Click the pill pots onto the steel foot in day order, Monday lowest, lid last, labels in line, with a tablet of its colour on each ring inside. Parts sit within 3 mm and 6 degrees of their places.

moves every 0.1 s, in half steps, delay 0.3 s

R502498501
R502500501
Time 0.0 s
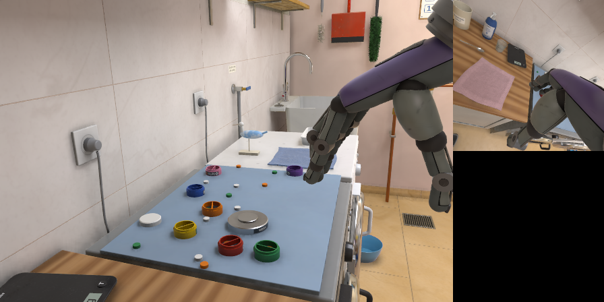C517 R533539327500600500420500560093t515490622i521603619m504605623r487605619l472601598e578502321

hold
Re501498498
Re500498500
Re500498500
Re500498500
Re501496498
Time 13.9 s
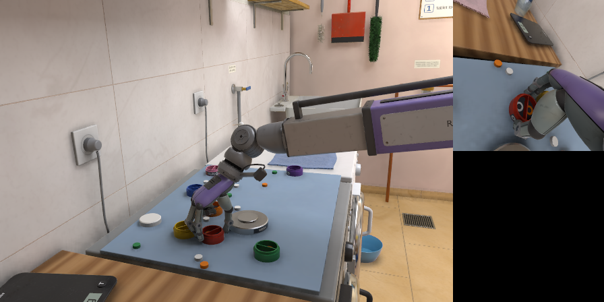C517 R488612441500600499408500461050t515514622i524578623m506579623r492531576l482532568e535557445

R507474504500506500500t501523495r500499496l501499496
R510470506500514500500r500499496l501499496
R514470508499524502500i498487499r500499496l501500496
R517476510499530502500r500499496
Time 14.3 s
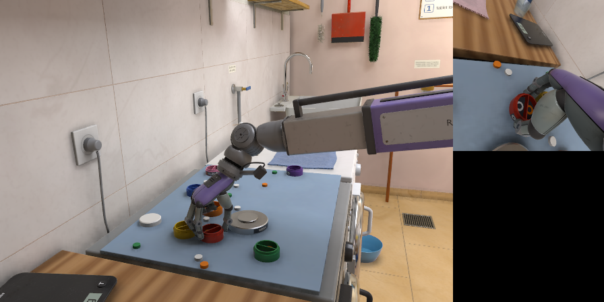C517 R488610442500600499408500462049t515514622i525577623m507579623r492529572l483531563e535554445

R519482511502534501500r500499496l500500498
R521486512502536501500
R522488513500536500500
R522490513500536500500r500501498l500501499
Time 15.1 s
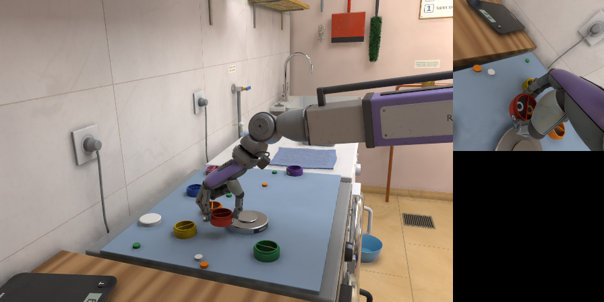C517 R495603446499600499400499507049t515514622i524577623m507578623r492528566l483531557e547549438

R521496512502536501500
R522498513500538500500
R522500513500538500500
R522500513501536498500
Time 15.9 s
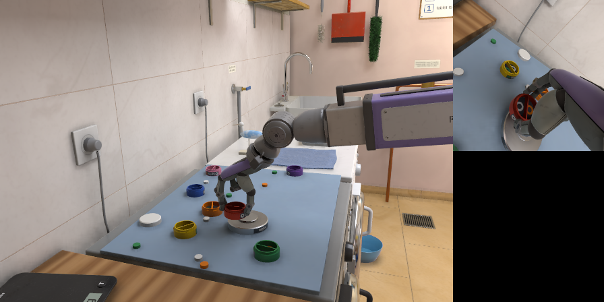C517 R504601452499600500418499558049t515514622i524577623m507578623r492529564l483531556e552548429

R519504514500538500500
R519504511500534500500
R517504510500530500500
R515502509500524500500
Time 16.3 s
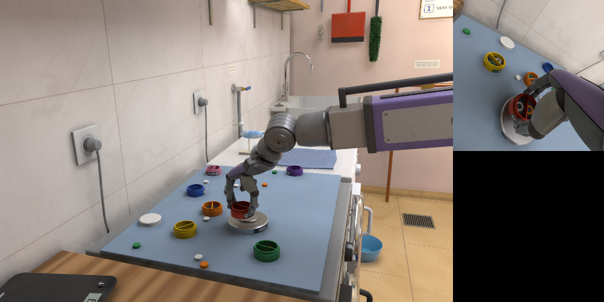C517 R508602455499600500437499578049t515514622i524577623m507578623r492529564l483531556e552549426

R510500506500516500500
R507500504500508500500
hold
hold
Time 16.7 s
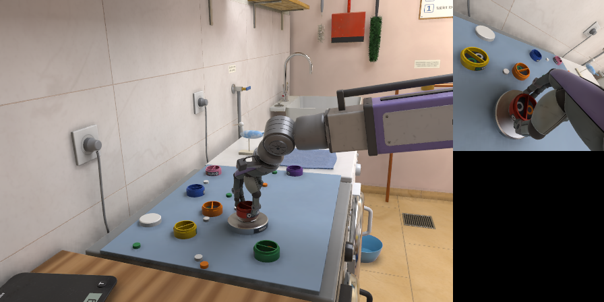C517 R511603457498600500455499589049t515514622i524577623m507578623r492529564l483531556e551549425

hold
R499502502498500499500
R498506503497500498500
R498510503496500500500
R500512504
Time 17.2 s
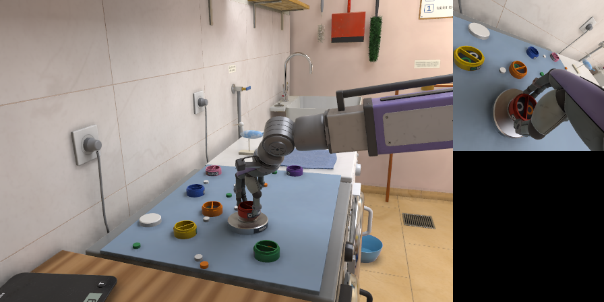C517 R511604457498600500457499590049t515514622i524577623m507578623r492529564l483531556e550550425

R500510504
R501508503
R502506501
R502506501
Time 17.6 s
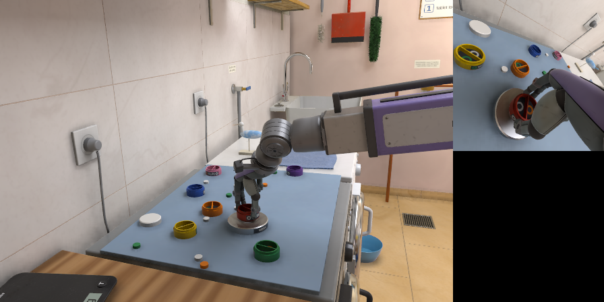C517 R510606457499600498457502590049t515514622i524577623m507578623r492529564l483531556e550552427

hold
R502502501498498499500
hold
hold
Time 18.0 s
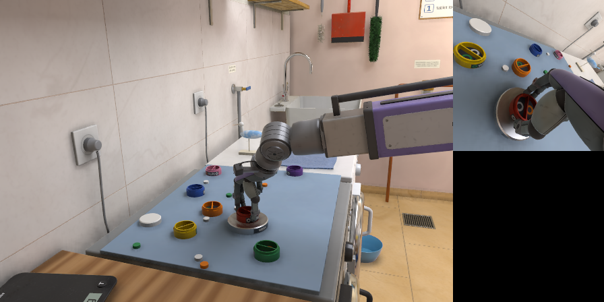C517 R510607457499600498457501590049t515513622i524576623m507578623r492529564l483531556e549552427

R502504501t501529492i498485497m499486497l501500501
R502508501t503541485i497478495m499479494r499500499
R503510502t504543484i497477495m499478494
R503514502
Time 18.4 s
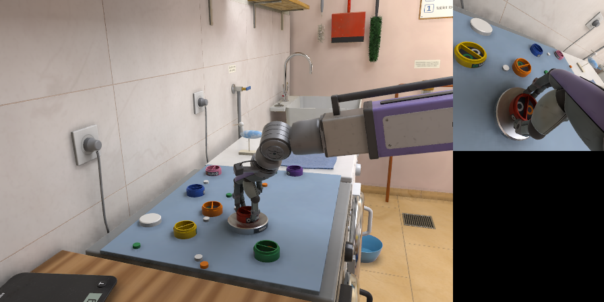C517 R510607457499600497456502590049t515513622i524576623m506578623r492529564l483531556e549552427

R502518504m500478493
R502520504
R502524504
R501528503
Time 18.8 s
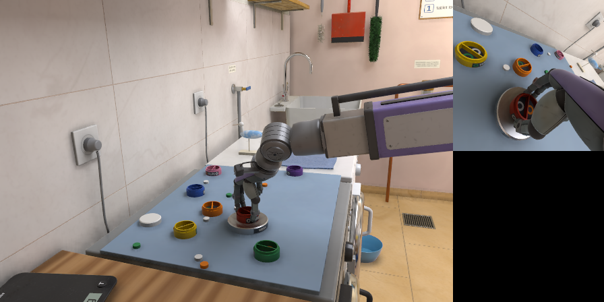C517 R510608457499600497456502590048t515514622i524576623m506578623r492529564l483531556e549553427

R501530503
R501530503
hold
hold
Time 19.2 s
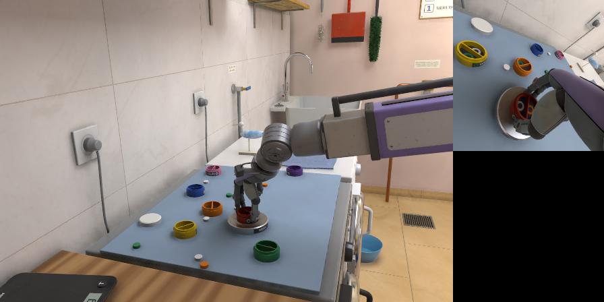C517 R510608457499600497456502590048t515514622i524576623m506578622r492529564l483531556e549553427

R501526503
R501520503
R502512504
R502502504
R501498503
R501494503
hold
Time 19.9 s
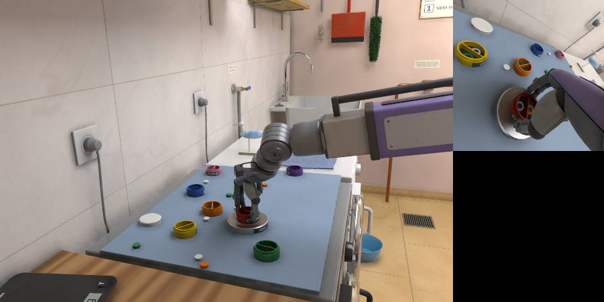C517 R510608457499600497456502590048t516514623i524576623m507577622r492529564l483531556e550553427

Rt504544483l500500501
hold
hold
R502498501
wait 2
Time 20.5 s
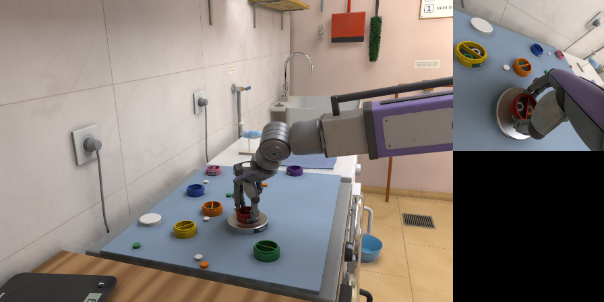C517 R510608457499600497456502590048t515514623i524576623m506578622r492529564l482531556e549552427

hold
R502498501
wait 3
Rt503532491i498484498m499484496r500500499
Rt501510499i499495500m500495499r500500499
Rt500499500i500501500m501500500r499500500l499500500
Rm501501500r499500500l499500500
Ri500501500m500501500r500500499l501500500
Rt500500499m500501500r501500500l501500500
Rt500498500i500503500m500503500
Rt500494499i500506500m500507500r500500503l501499504
Ri500508500m500508500r499501506l501499507
Rt500498499i500505500l500500506
Rt500502500m500502500r500500506l500501509
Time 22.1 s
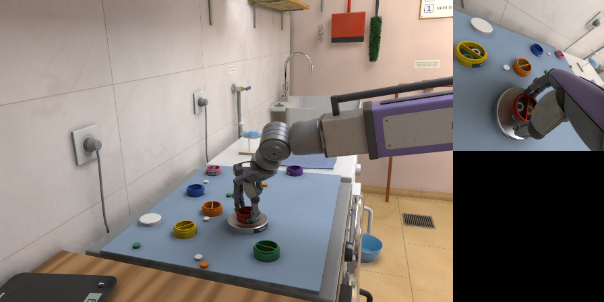C517 R510608457499600497456502590056t515510623i524580623m507581623r492529564l482531556e549552427

R503490502m500499500r500500505
R503480502503500499500r500500505l500501505
R502472501t500501500r500501503l500502504
R500470500503500499500l500501502
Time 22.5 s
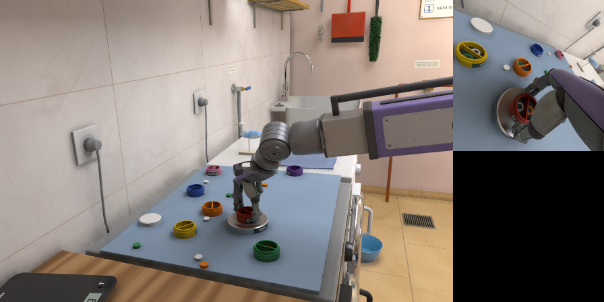C517 R510607457499600497456502590065t515507622i524586623m507588623r492529573l482531565e549552427

R502476501503500499500r500501501l500501502
R503482499
hold
R502496501
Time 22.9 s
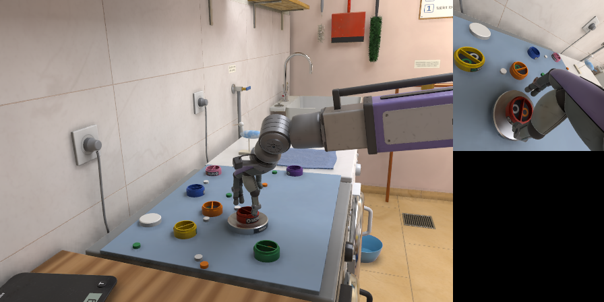C517 R510602457500600499456501590063t515508622i524586623m507587623r492530577l482532569e549548426

hold
hold
hold
Rt500498500i499504499m499494499
Rt500492501i496509498m498479495
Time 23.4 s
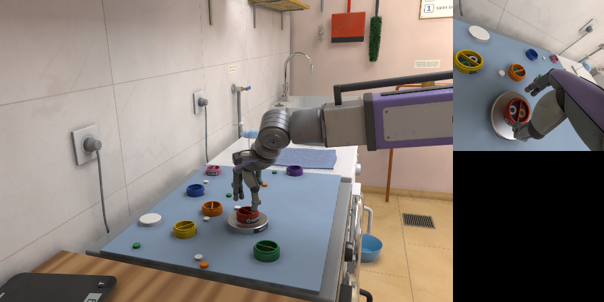C517 R510600457500600500456500590063t515509622i524586623m507587623r492531578l482532570e549547426

Rt500486501i494514497m498463482
Rt500485500i494513497m500460470
Rt500489499i495509497m503472472
hold
Rm500495492
